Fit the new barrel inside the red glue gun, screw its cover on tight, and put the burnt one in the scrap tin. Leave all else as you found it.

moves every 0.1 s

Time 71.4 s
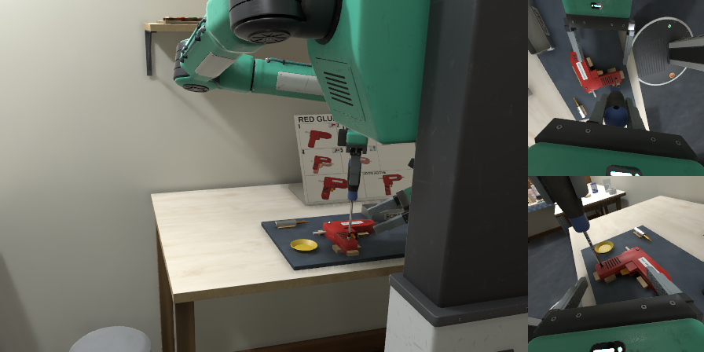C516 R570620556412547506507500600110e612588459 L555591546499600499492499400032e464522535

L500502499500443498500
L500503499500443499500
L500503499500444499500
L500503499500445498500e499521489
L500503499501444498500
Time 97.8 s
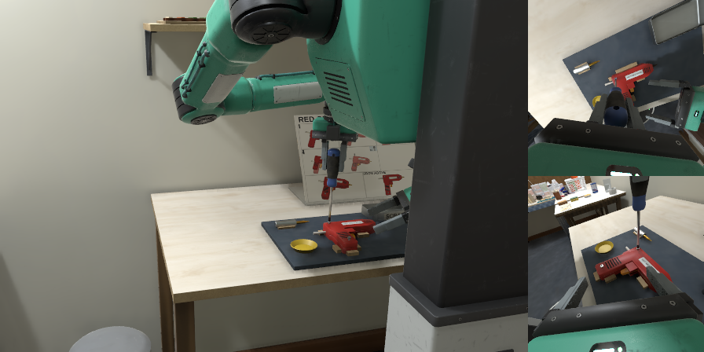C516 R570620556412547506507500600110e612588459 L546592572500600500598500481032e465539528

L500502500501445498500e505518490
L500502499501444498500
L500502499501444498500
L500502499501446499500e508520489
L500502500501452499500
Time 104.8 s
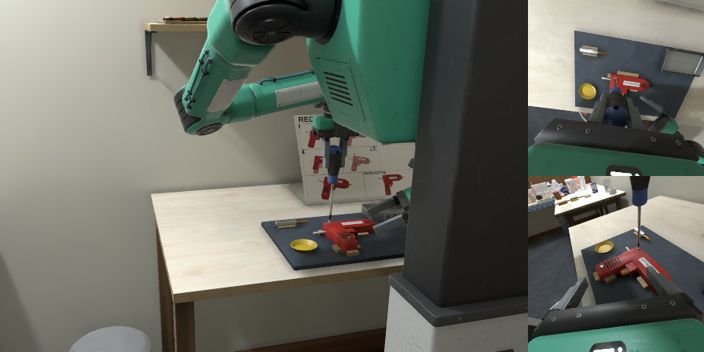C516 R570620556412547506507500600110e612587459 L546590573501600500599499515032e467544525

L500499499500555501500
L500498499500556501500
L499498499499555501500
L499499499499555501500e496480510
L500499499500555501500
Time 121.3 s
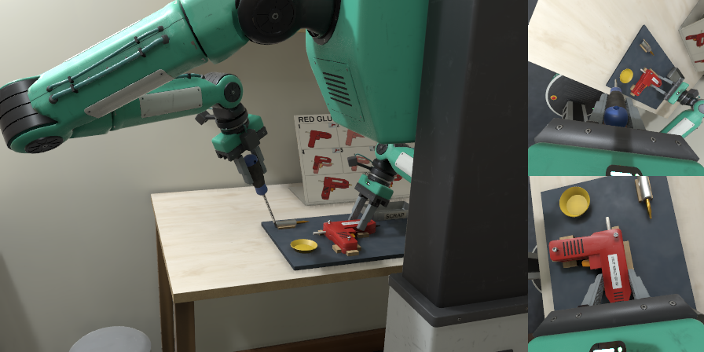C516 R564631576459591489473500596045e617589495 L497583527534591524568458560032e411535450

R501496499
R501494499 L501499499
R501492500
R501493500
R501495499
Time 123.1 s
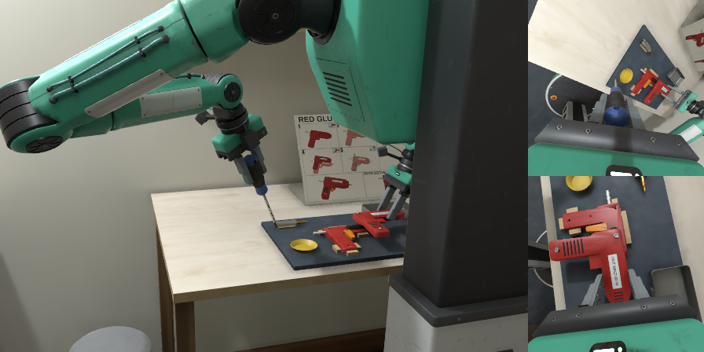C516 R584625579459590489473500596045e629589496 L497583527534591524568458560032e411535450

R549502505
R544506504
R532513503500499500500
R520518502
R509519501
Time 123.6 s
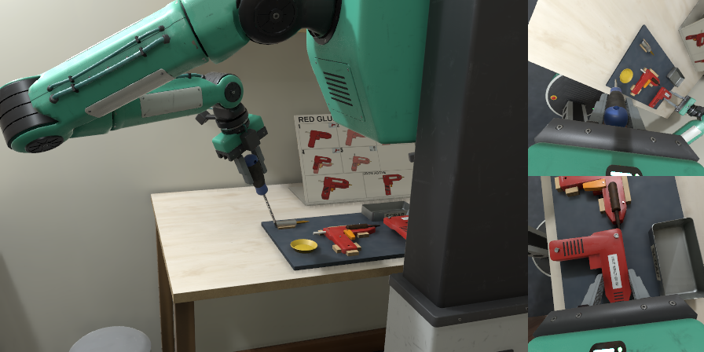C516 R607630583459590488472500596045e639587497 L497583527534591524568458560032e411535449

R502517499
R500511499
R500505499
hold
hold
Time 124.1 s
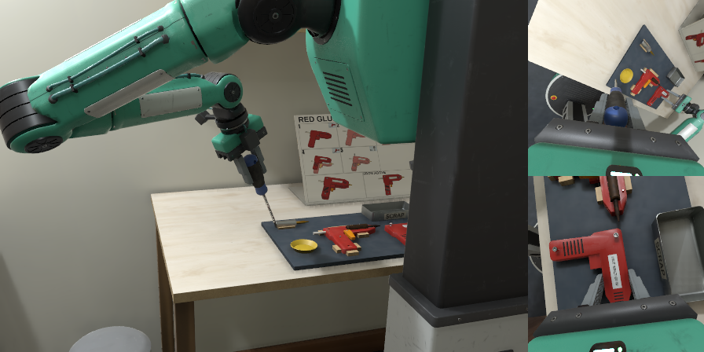C516 R607634583459590488472500596045e639587497 L497583526534591525568458560032e411535450

hold
R500504499500500500517
hold
hold
hold
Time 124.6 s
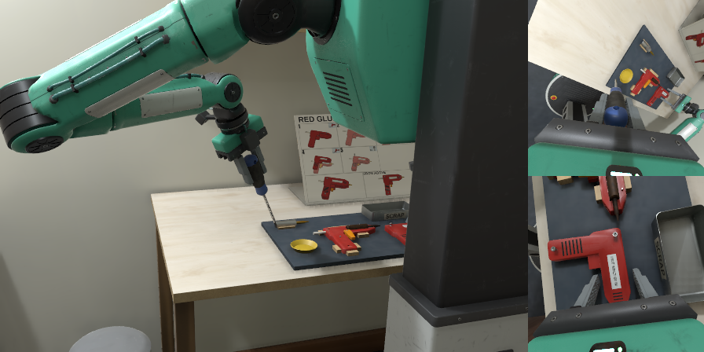C516 R607635583459590488472500596062e639587497 L497583527534591524568458560032e411535450

hold
R500497498
R500490498500500500494
R497479499501500499500
R492472499501500497492
R479476497502500494500
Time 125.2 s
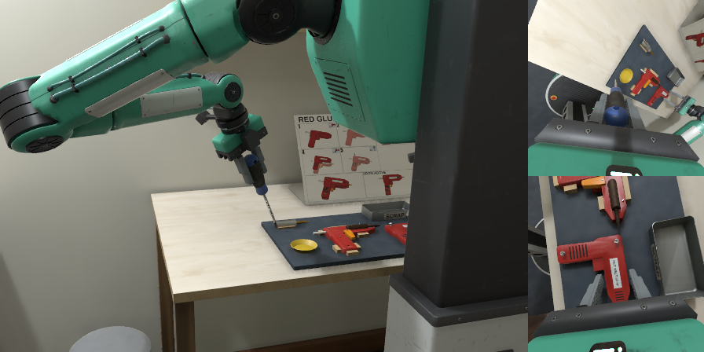C516 R606628583461591489472500596049e639587497 L497583527534591524568458560032e411535450

R467485495503501491492
R458493494503501488500
R453496493503500486492
R451498493504500486500
R451498493504500486500
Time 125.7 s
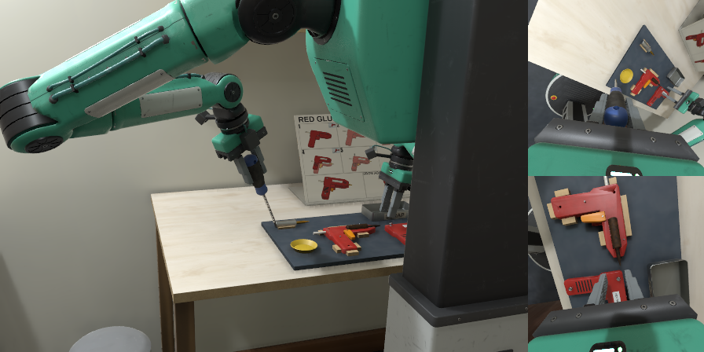C516 R583624579483598495473500596033e627589497 L497583527534591524568458560032e411535450

R456499494504500487500e474499510
R463501495503500489500e478498510
R476503496502500493500
R488504497501500497500
R496503498
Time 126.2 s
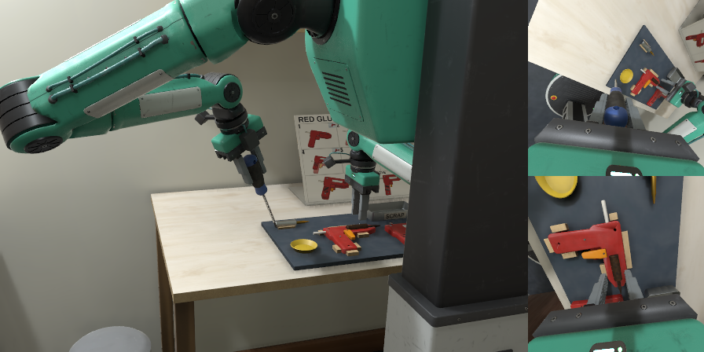C516 R566625577500600500473500596033e616588500 L496583527534591524568458560032e411535450

R500501499500500500500
hold
hold
hold
R501502499
R501505499
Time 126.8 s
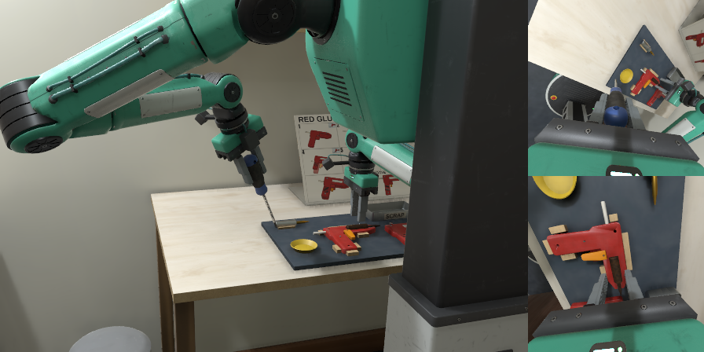C516 R565626576500600500473500596033e616588500 L496583527534591524568458560032e411535450

R501509499
R500512499500501501500
R500512499
R501509499
R501505500
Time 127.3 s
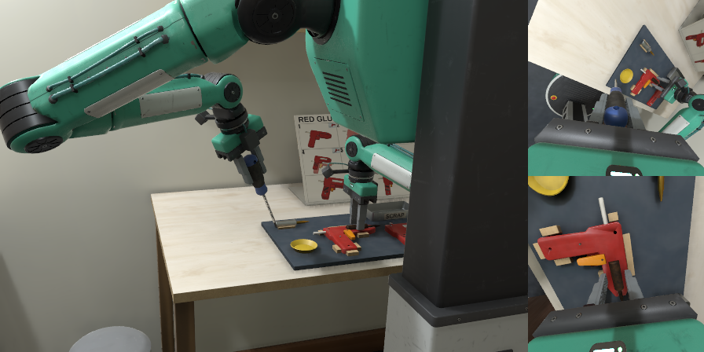C516 R565632576500600500474500597033e616588499 L496583527534591524568458560032e411535450

R501503500
hold
hold
R501499499500500500467
hold
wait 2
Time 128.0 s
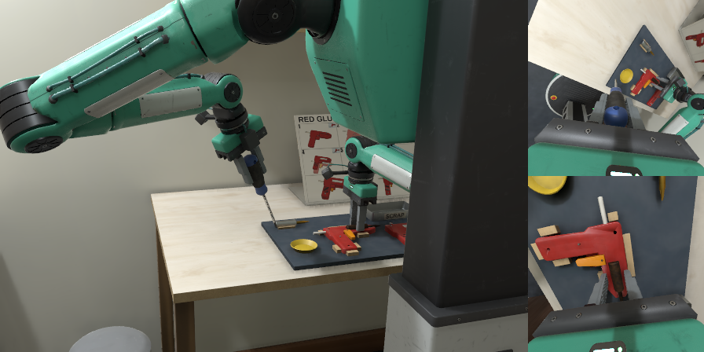C516 R565633576500600500474500597020e616588499 L496583527534591524568458560032e411535450

hold
hold
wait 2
R501496499
R501491500
R500486502
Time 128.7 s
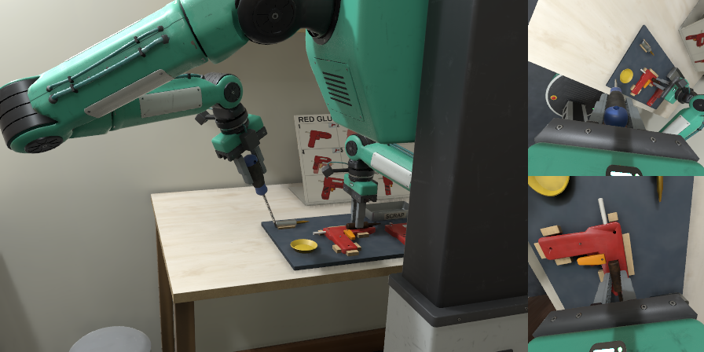C516 R565631576500600500474500597018e616588499 L496583527534591524568458560032e411535450

R498484506
R493487516
R488492526
R484497534e484489534
R483502536e484487535
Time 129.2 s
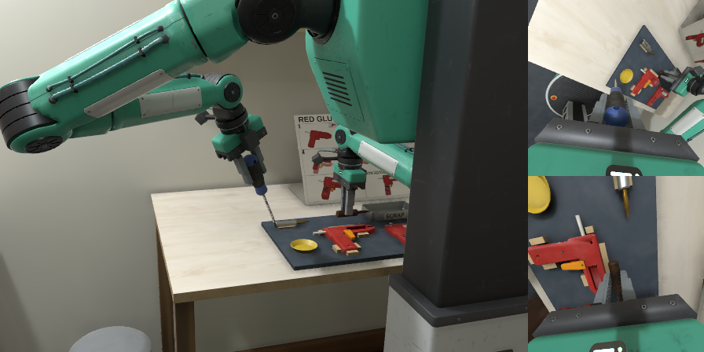C516 R560626587500600499474501597018e609585510 L496583527534591524568458560032e411535450

R486507529e486489527
R491511520
R496514510
R499514503
R501510500
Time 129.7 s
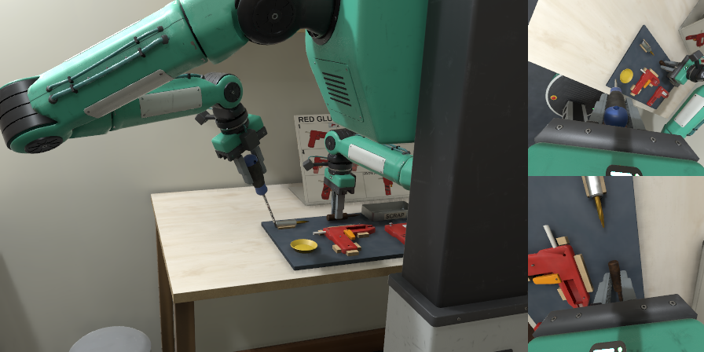C516 R554633597500600499474501597018e604582518 L496583527534591524568458560032e411535450

R501505499
R501502499
hold
hold
R501501499500500500515
hold
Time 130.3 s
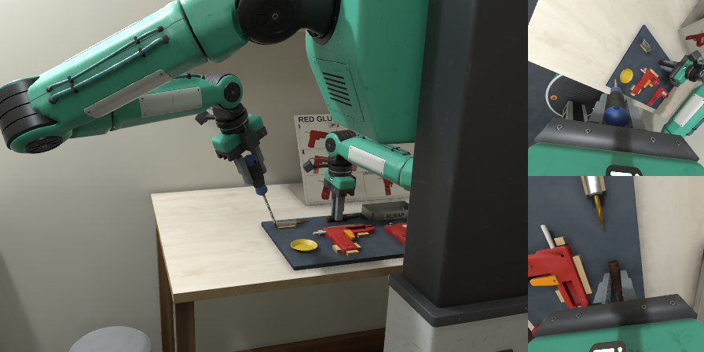C516 R554634597499600500474500597019e604582518 L497583527534591524568458560032e411535449

hold
hold
R501495499
R501490499
R496485499
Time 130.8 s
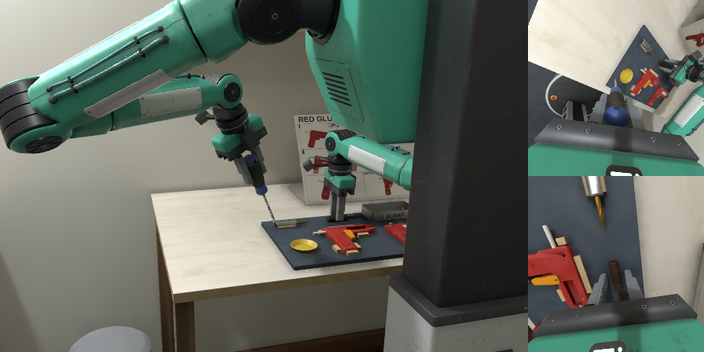C516 R554633597499600500474500597033e604582518 L496583527534591524568458560032e411535449

R488481497
R476482493500500500503
R463489489
R454495486
R450497486e476489507
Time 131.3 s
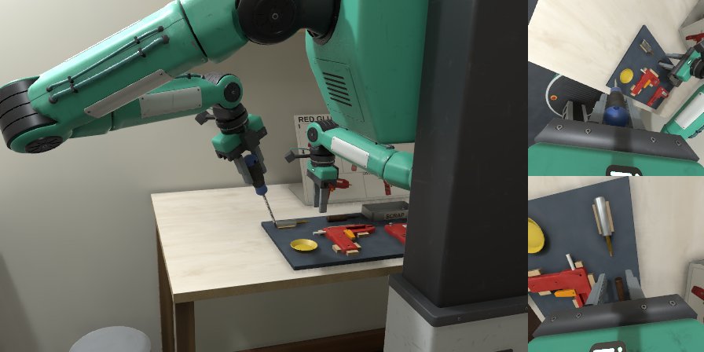C516 R541626593500600499474500597036e594579518 L496583527534591524568458560032e411535449

R452499487501500500500e482488512
R457501488e485488514
R468502490e489490513
R481502494e494493511
R492501497e497496507
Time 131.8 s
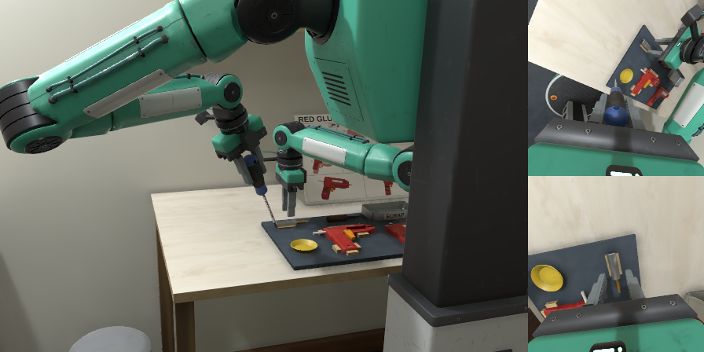C516 R519627587500600500475500597036e587574523 L496583527534591524568458560032e411535450

R498500498
hold
hold
R501499500
hold
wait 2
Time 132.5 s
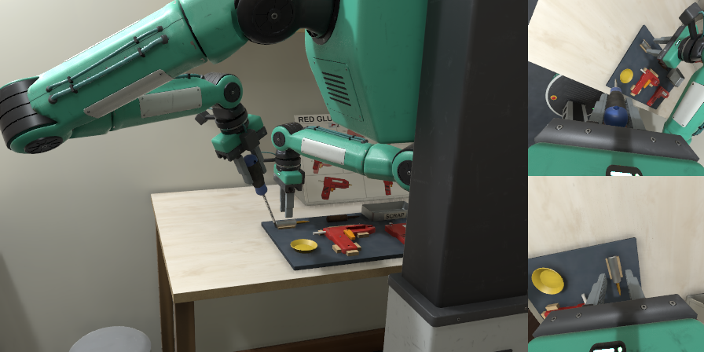C516 R518627586500600500475500597036e587574524 L496583527534591524568458560032e411535450

R501501499
R500504498500499500500
R499507497
R500510497500499500500
R501511498
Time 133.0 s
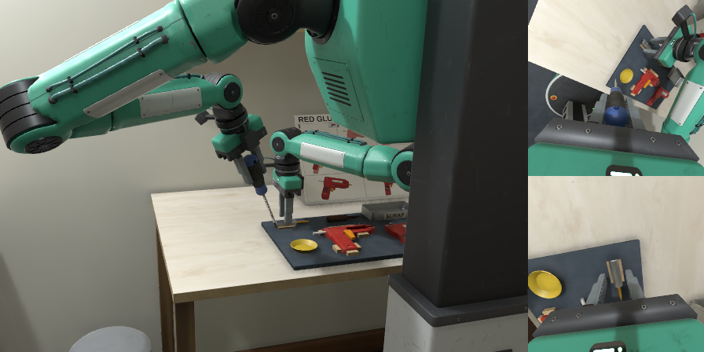C516 R517631586500600500473500596036e586574523 L496583527534591524568458560032e411535450

R501509499
R501505499
R500502500
hold
hold
R502499499500500500464
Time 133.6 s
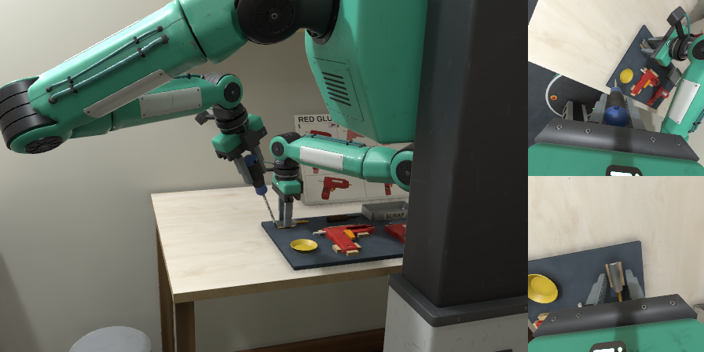C516 R517634586500600500473500596036e586574523 L496583527534591524568458560032e411535450

hold
hold
hold
hold
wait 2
R501495499
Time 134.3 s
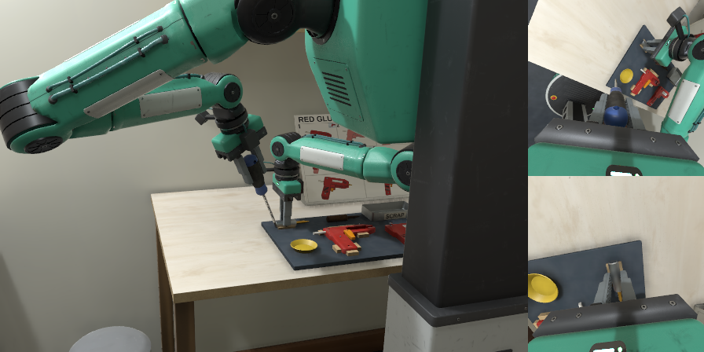C516 R517634586500600500473500596017e586574523 L496583527534591524568458560032e411535450

R502489499
R506483498
R513481497
R526485494
R538492491e530514491
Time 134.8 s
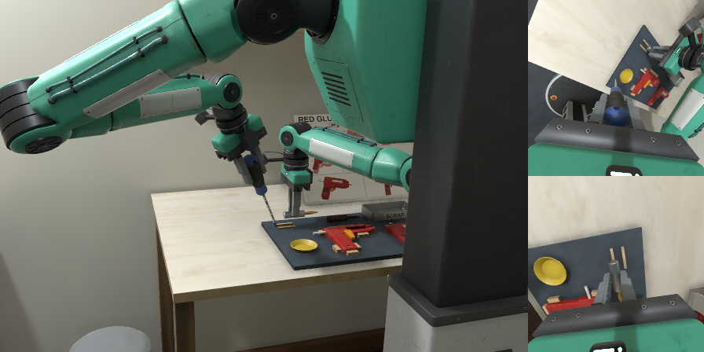C516 R525626584500600500473500596017e591577521 L496583527534591524568458560032e411535450

R546497489e536515489
R550499489499501500500e538514486
R551500489e538512484
R551501488e538510484
R549501488e537508484
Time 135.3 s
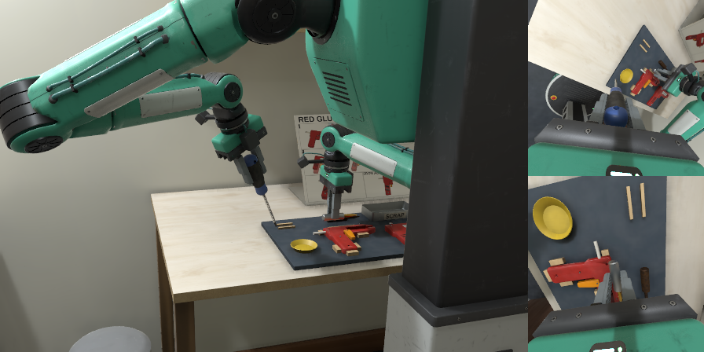C516 R549626579500600500474500597017e613585513 L497583527534591524568458560032e411535450

R545502490e534506485
R536505492
R525507494
R513507497
R504505499
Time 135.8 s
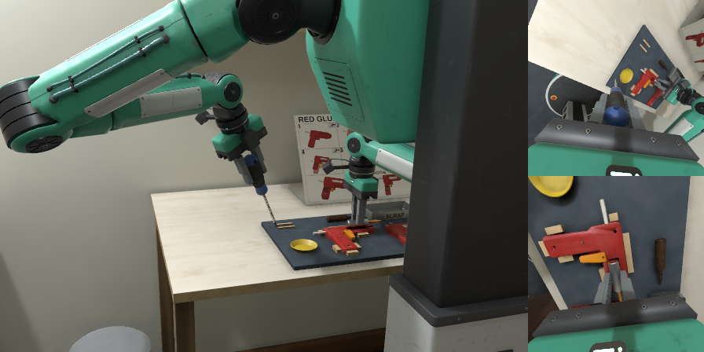C516 R566629576500600500474500597017e626587507 L497583527534591524568458560032e411535449

R501503499
hold
hold
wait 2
R501501500
R501503500
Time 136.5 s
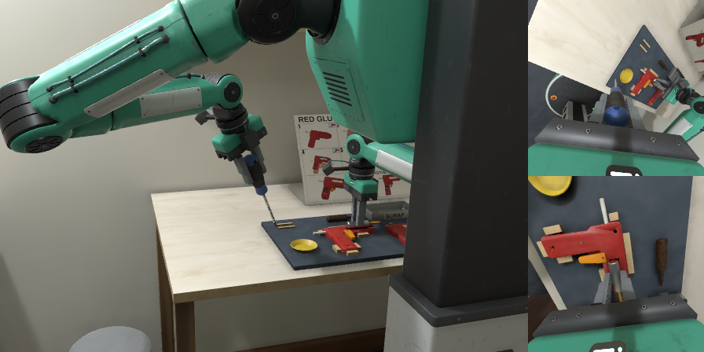C516 R566630576500600500474500597017e626587507 L497583527534591524568458560032e411535449

R501505500
R501506500
R501505499
R501503499
hold
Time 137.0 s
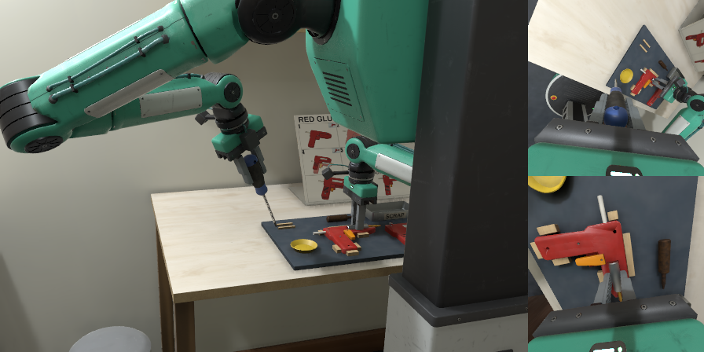C516 R566632577500600500474500597017e626587506 L496583527534591524568458560032e411535449

hold
hold
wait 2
R501501499500500500515
hold
hold
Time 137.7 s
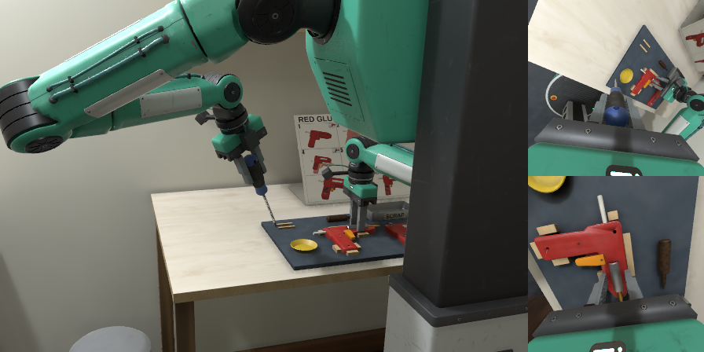C516 R565633577500600500474500597032e626587506 L496583527534591524568458560032e411535450

hold
R501498499
R501493499
R501488500
R501486500
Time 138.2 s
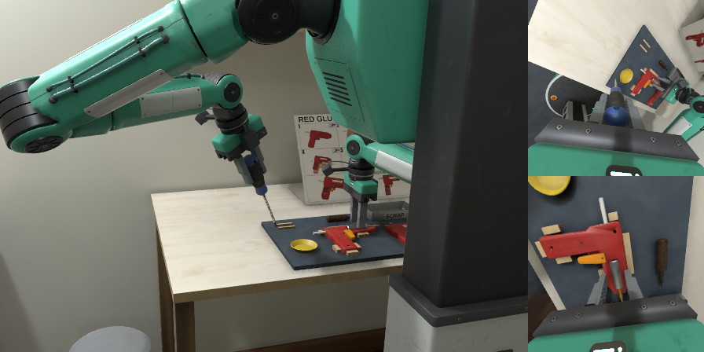C516 R565629577500600500474500597032e625587506 L496583527534591524568458560032e411535449

R501489499
hold
R501498500
hold
hold
hold
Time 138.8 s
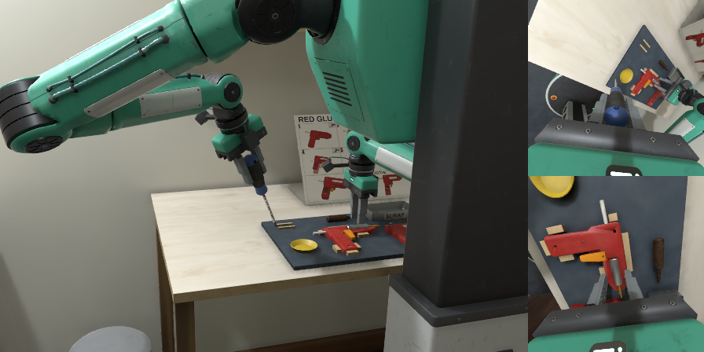C516 R565627577500600500474500597032e625587507 L496583527534591524568458560032e411535449

R508497500500500501504
R516494502500500502513
R528493504499500505500e522498499
R537495505498500508508e529497496
R544498506497500511500
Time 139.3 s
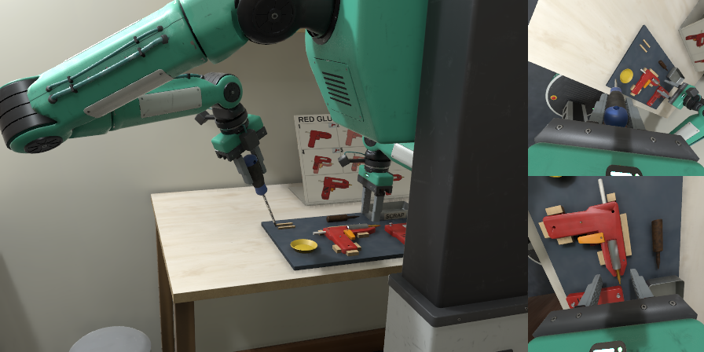C516 R576625579493600498474500597053e634586506 L496583527534591524568458560032e411535450

R547500505497500513509
R549501505497500514500
R548501505496500514504
R546501505496500513500
R541501504497500512500
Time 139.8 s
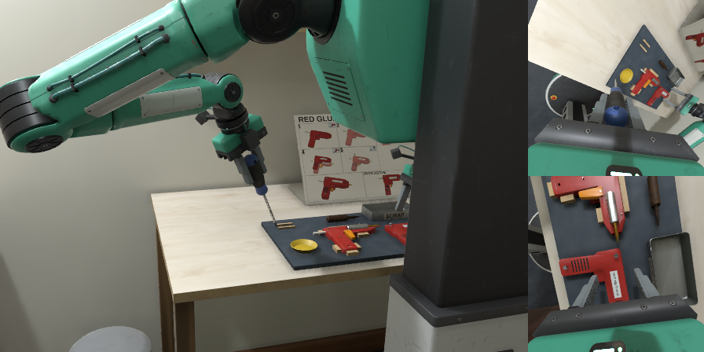C516 R601625583468594491474500596066e650584500 L497583527534591524568458560032e411535449

R532501503498500509500
R521500502499500506500
R510500500
hold
hold
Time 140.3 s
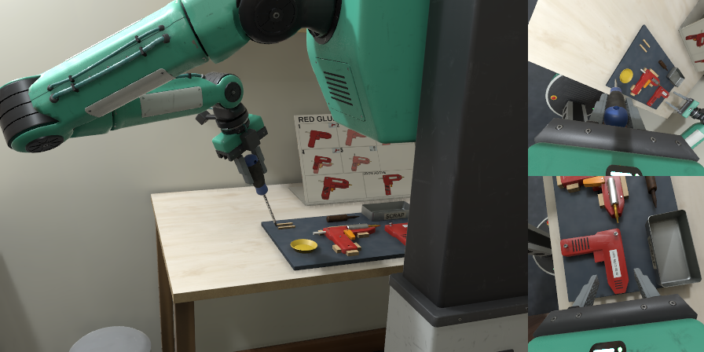C516 R611626584459591489473500596066e655582499 L497583527534591524568458560032e411535449

hold
hold
R499502499
R497505499
R495510498
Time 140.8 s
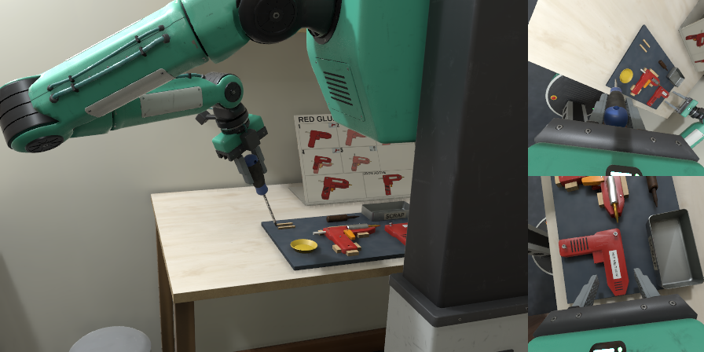C516 R610627584459591489474500596066e655582499 L497583527534591524568458560032e411535450

R493514497500499500500
R493514497
R494511498
R497507498
R499504498
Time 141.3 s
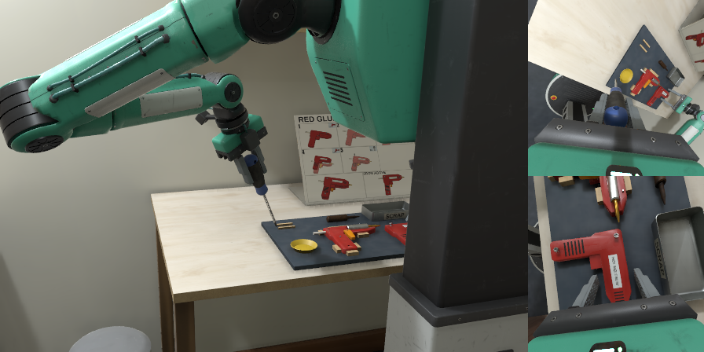C516 R607634583459591489473500596066e652583499 L497583527534591524568458560032e411535450

R500501499
hold
R500499500500500500460
R500499500500500500460
R500499499500500500460
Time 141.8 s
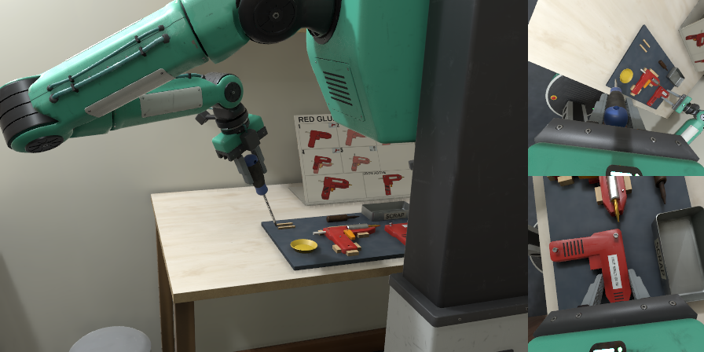C516 R607634583460591488473500596046e652583499 L497583527534591524568458560032e411535449

R501499499500500500490
R501499499500500500490
R501499499500500500490
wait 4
R500495499
R499489499
R497482499
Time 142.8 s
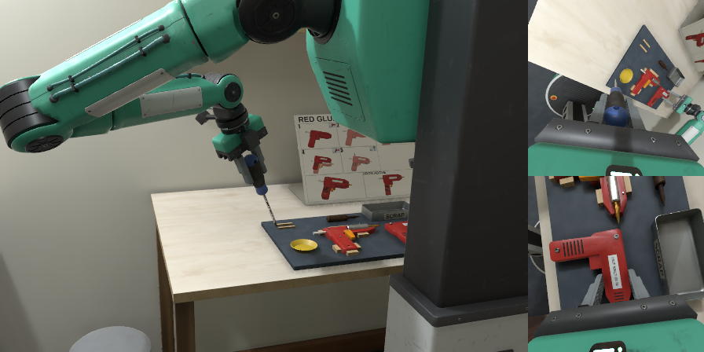C516 R607632583460591489473500596045e652583499 L497583527534591524568458560032e411535449

R492479498
R479482497500500501500
R466487495
R456493494
R451496494
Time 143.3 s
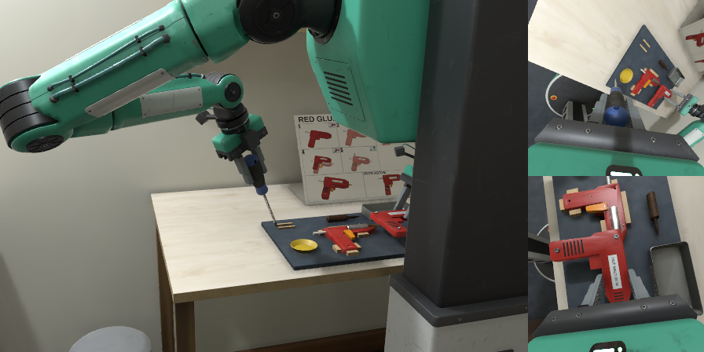C516 R593624581459591488473500596045e646585499 L497583527534591524568458560032e411535449

R449498493500501500500e474506505
R450498493
R454499493
R461501494500500501500
R475505496
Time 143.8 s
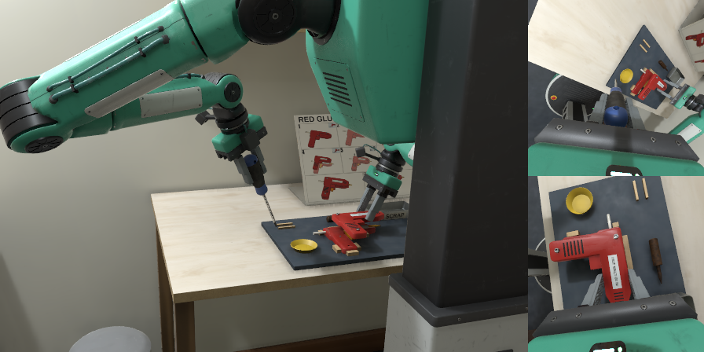C516 R568625577460591489474500596045e632588501 L496583527534591524568458560032e411535450

R486507497
R495506499
R500504499
hold
hold
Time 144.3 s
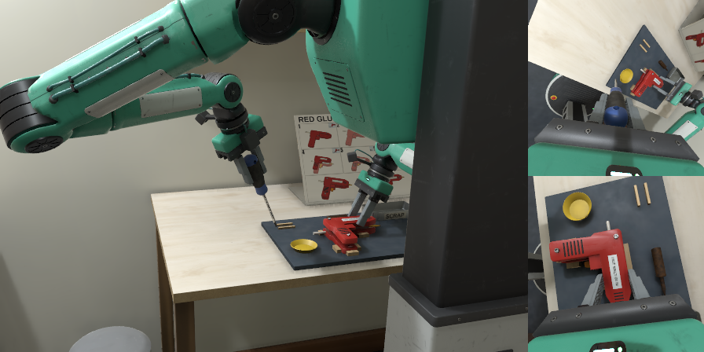C516 R564628576459591489474500596045e629588500 L497583527534591524568458560032e411535449

hold
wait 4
R501500499
R501502499
R501502499
R501501500
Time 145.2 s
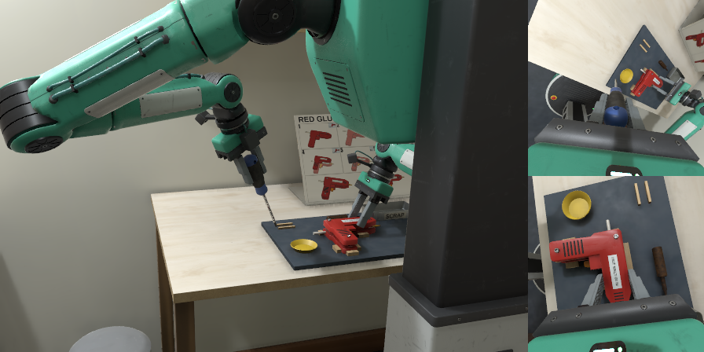C516 R564629576459591488474500596045e629588500 L497583527534591524568458560032e411535449

R501501500
hold
hold
hold
hold
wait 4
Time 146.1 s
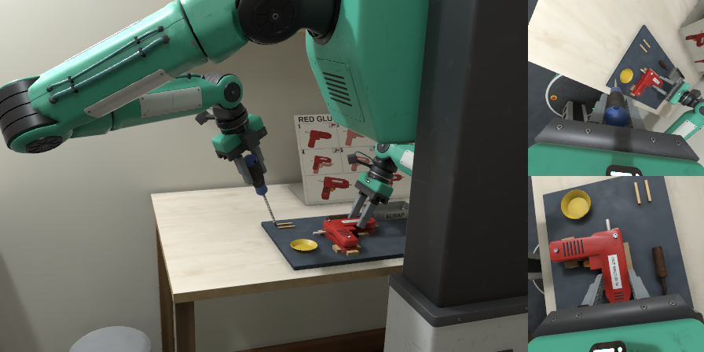C516 R564629576459591489474500596045e629588500 L497583527534591524568458560032e411535450

R501500499500499500500
hold
R501500499
R501501499
R501502499
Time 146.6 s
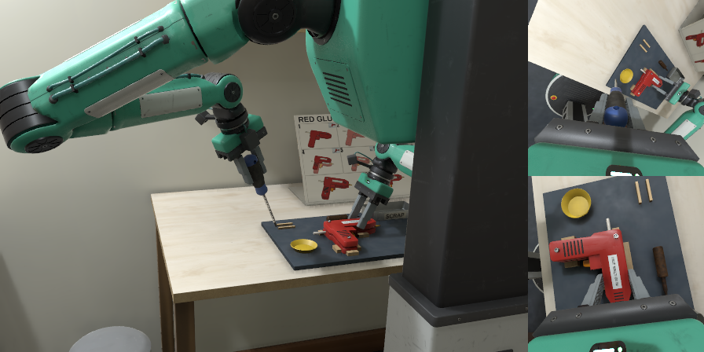C516 R564630576459591488473500596045e629588500 L497583527534591524568458560032e411535449

R501502499
R501502499
R501502499
R501502499
hold
hold
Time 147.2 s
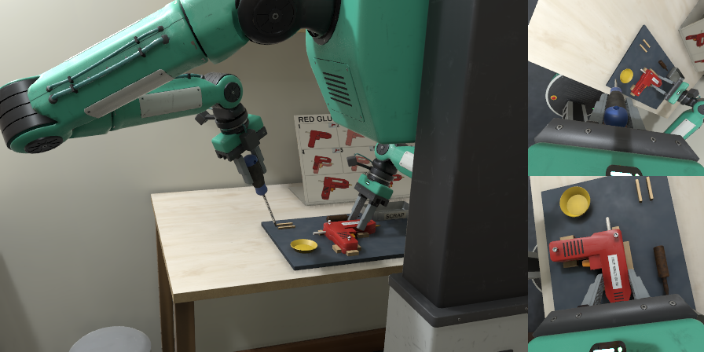C516 R564631576460591488473500596045e629588500 L496583527534591524568458560032e411535450

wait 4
R501502499500499501517
hold
hold
R500499499500500500500
R501496499 L503499500500499500500
